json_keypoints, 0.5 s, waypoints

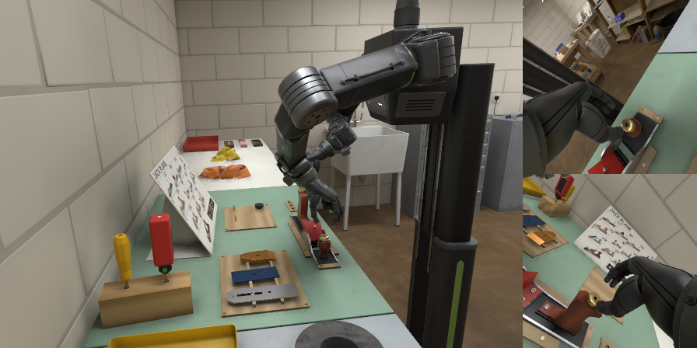R 317 -124 1017, 27 4 -96, 95 14 27, 32, tips 13 17 104, 20 63 105, 6 62 105, -9 34 52, -19 34 47. L 282 122 971, 0 0 -100, 97 -23 0, 32, tips 13 -17 104, 20 -62 105, 6 -62 106, -8 -34 56, -18 -33 50. Base. Camera 420 1017 1357, 4 -96 -27, -100 -3 -3
{"right": {"points": [284.3, -128.9, 1132.9, 291.9, -127.5, 1010.3, 341.7, -120.0, 1024.7], "thumb": [12.8, 17.2, 104.2], "index": [20.2, 62.7, 104.8], "middle": [5.7, 61.7, 104.8], "ring": [-8.7, 34.2, 52.3], "little": [-18.7, 33.6, 46.6]}, "left": {"points": [281.5, 121.8, 1090.5, 307.0, 115.7, 970.5, 256.1, 127.9, 970.6], "thumb": [13.0, -17.0, 104.3], "index": [19.6, -61.7, 105.4], "middle": [5.6, -62.2, 105.5], "ring": [-8.3, -33.9, 55.5], "little": [-18.0, -33.0, 49.9]}, "base": [0.0, 0.0, 0.000]}

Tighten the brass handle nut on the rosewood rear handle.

{"right": {"points": [265.8, -131.1, 1137.2, 291.6, -127.3, 1017.1, 339.2, -119.9, 1039.3], "thumb": [13.0, 18.0, 104.2], "index": [20.2, 63.0, 105.8], "middle": [5.7, 61.5, 104.8], "ring": [-8.7, 34.9, 54.9], "little": [-18.1, 33.0, 47.6]}, "left": {"points": [281.4, 122.1, 1090.4, 307.6, 116.7, 970.5, 256.1, 129.1, 970.4], "thumb": [13.7, -16.3, 104.1], "index": [19.6, -61.4, 104.9], "middle": [5.6, -62.3, 105.5], "ring": [-8.3, -33.9, 54.6]}, "base": [0.1, 0.0, 0.000]}
